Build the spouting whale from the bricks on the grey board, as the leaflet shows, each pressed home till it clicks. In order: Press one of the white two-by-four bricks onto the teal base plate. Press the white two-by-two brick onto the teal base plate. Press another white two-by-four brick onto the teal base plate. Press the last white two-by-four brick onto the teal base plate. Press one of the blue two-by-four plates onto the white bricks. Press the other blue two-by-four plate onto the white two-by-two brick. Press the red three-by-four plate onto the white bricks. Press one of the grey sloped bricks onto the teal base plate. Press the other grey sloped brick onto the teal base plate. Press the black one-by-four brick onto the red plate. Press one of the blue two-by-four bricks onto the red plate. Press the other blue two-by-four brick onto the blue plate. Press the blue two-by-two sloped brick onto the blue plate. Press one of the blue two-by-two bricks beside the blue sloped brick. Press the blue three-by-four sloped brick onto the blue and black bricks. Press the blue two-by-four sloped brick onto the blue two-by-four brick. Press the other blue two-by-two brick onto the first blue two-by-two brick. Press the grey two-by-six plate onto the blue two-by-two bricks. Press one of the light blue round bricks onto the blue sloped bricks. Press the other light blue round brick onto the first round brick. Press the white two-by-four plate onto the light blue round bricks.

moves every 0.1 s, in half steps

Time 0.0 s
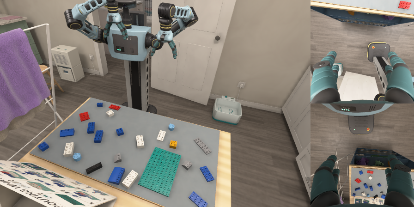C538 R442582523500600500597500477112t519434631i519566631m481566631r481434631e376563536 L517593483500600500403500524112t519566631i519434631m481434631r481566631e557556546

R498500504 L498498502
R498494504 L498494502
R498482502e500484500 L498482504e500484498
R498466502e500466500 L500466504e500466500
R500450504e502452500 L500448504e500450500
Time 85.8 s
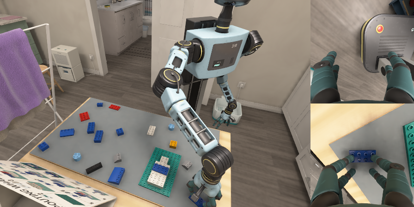C538 R549660319500600500428500570037t519474631i519527632m481524631r481476631e515581383 L650756505484598493411483457112t519566631i519434631m481434631r481566631e624636527

Rt500504499i500494498m500497499r500504499
Rt500508498i500491497m500494498r500506498
hold
R500500502
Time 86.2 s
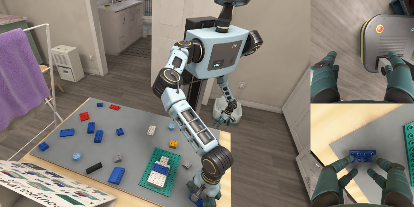C538 R549660319500600500428500570037t518474631i519527631m481520630r481481630e515581383 L650756505484598493411483457112t519566631i519434631m481434631r481566631e625636527

hold
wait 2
R500496502
R500492502
R498484502
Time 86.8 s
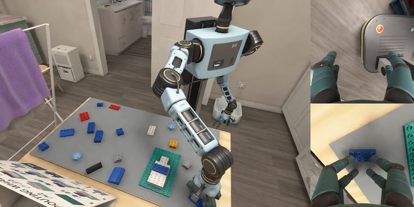C538 R549660319500600500428500570035t518475631i519526631m481517629r481483629e515581383 L650756505484598493411483457112t519566631i519434631m481434631r481566631e624636527

R499476504t500504499i500494499m500502501r500498501
R492464513500506500500t500503499i500495499m500503501r500497501
R483454524500514500500
R467450543500532500500e441470528
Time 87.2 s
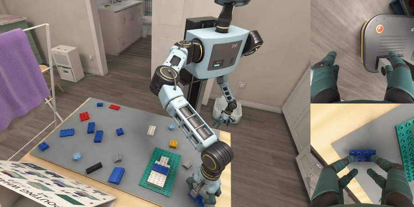C538 R549655320500600499430500571035t518475631i519526631m481519630r481482630e511578385 L650756505484598493411483457112t519566631i519434631m481434631r481566631e624636527

R451454561502550500500e424470540
R439462576502572500500
R432468583504586499500t500504500i500493499m500499500r500501500
R430472586504594499500t500505499r500502499
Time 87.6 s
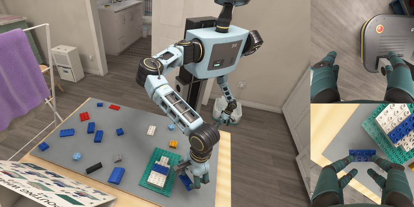C538 R539647331500600499461501592035t518475631i519526631m481520630r481481630e496574393 L650756505484598493411483457112t519566631i519434631m481434631r481566631e625636527

R430474586504596501500i500491498m500498499
R434478583504592501500t500506499m500498499r500502499
R437484579504582499500
R446496567504564499500
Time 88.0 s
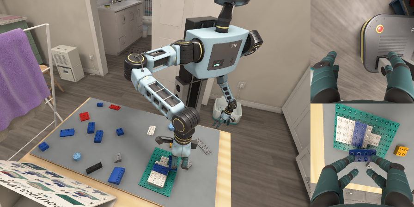C538 R527644345500600500515500599035t518476631i519526631m481518629r481483629e483576406 L650756505484598493411483457112t519566631i519434631m481434631r481566631e625636527

R457508556504544499500
R472526536502526502500
R484538520502514502500
R495536509t500504499i500494499m500502501r500498501
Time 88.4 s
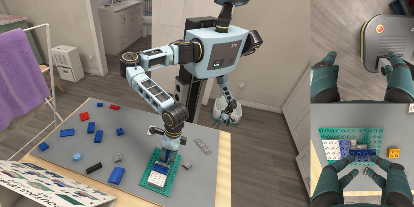C538 R521647353500600501535499594035t518476631i519526631m481518629r481483629e478578414 L650756505484598493411483457112t519566631i519434631m481434631r481566631e625636527

R499528504t500503499m500503501r500497501
hold
R500506502
R500502502
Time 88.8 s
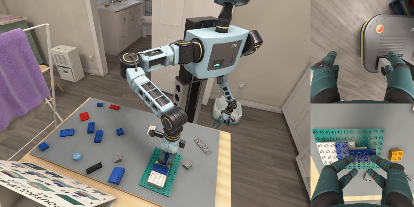C538 R521651353500600502535498593035t518475631i519526631m481520630r481481630e478578413 L650756505484598493411483457112t519566631i519434631m481434631r481566631e625636527

hold
hold
hold
R502500500
R500502500
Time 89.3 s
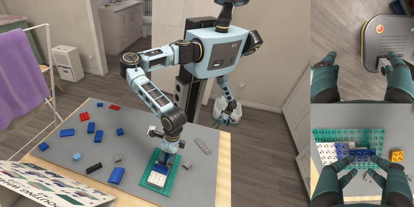C538 R521651353500600502535498594035t518475631i519526631m481520630r481480630e479578413 L650756505484598493411483457112t519566631i519434631m481434631r481566631e625636527

R500502498
R500502498
R500504498
R500504500
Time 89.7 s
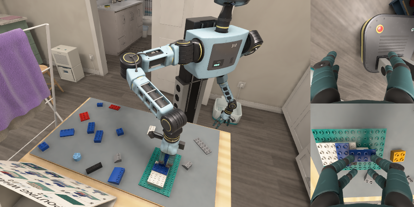C538 R520652352500600502535498594035t518475631i519526631m481520630r481480630e479578413 L650756505484598493411483457112t519566631i519434631m481434631r481566631e625636527

R500506502
R502506502
R502512502
R500516502
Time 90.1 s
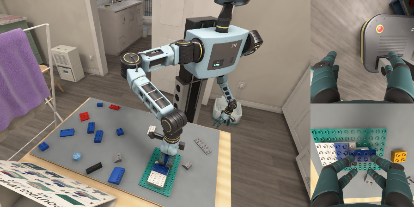C538 R520653352500600502535498594035t518475631i519526631m481520630r481480630e479578412 L650756505484598493411483457112t519566631i519434631m481434631r481566631e625636527

R500522502
R500526502t500504500i500493499m500499500r500501500
R500526502t500505499i500492498m500498499r500502499
R500524502t500506499m500497499r500503499
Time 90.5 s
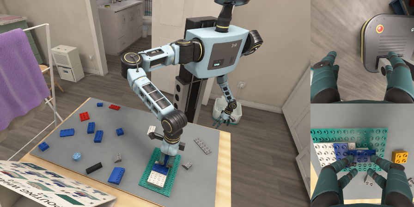C538 R520654352499600501535499594035t519475630i519526630m481519629r481481629e479578412 L650756505484598492411482457112t519566631i519434631m481434631r481566631e625636527

Ri500492498
hold
hold
R498512500t500505500i500493500m500501501r500499501
R498504500t500500501i500498500m500506501r500494501
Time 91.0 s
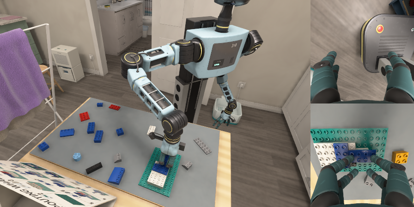C538 R520654352499600501535500594035t519475630i519526630m481518629r481483629e479578412 L650756505484598492411482457112t519566631i519434631m481434631r481566631e625636527

R498502500t500495501i500504501m500512502r500487502
Rt500493501i500506501m500513502r500486502
R500502502t500492501i500507501r500490501
R500500502t500493501i500507501m500505500
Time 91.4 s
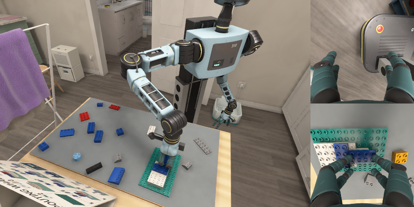C538 R520654352500600502535499594044t519471631i519531631m481531631r481469631e479578412 L650756505484598493411483457112t519566631i519434631m481434631r481566631e625636527

R500484502t500494501i500506501
R490466503500502498500t500503501i500496501m500495500r500505500
R458454516500504498500t500505500i500495500m500495500r500505500
R419454532500510500500m500495500r500505500e467518573
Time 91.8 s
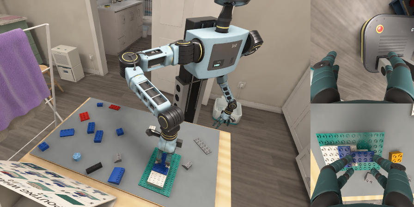C538 R516649353501600502537498593042t518472632i519530632m481528631r481472631e477579415 L650756505484598493411483457112t519566631i519434631m481434631r481566631e625636527

R385466549500514500500t500506499i500494499m500495500r500505500e460530598
R366482559500518500500i500494500
R359494564500522500500t500504499i500493499m500494499r500507499
R356496569500524502500t500512496i500481494m500481494r500519494
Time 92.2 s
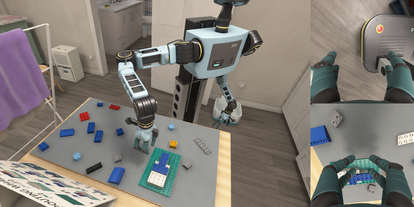C538 R494645363502600501547499588029t518478630i519523631m481522631r481478631e471583433 L650756505484598493411483457112t519566631i519434631m481434631r481566631e624636527

R358496571500528502500t500500501i500499500m500499500r500501500e489518602
R358498575502528502500t500497501m500504501r500495501e496516593
R361498578502530502500e501512587
R361498580502530502500e503506574
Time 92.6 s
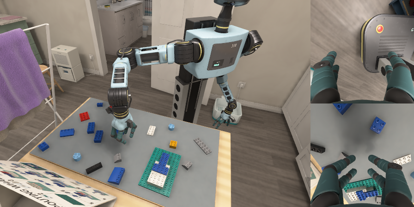C538 R469645376502600501561498579028t518477631i519522631m481521631r481478631e470586450 L650756505484598493411483457112t519566631i519434631m481434631r481566631e625636527

R364498584500532502500e507506570
R366498586500532502500e508502560
R367498592501530504500e509502551
R369496593501530504500e510500545
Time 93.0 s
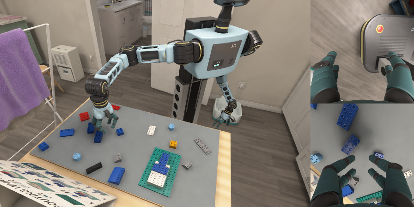C538 R446644390502600500574499567030t518477631i519523631m481522631r481477631e471587461 L650756505484598493411483457112t519566631i519434631m481434631r481566631e624636527

R373496597501528504500e509498537
R376498599500528502500e505496524
R381498598500524502500e504492518
R389498595500522502500e501494506
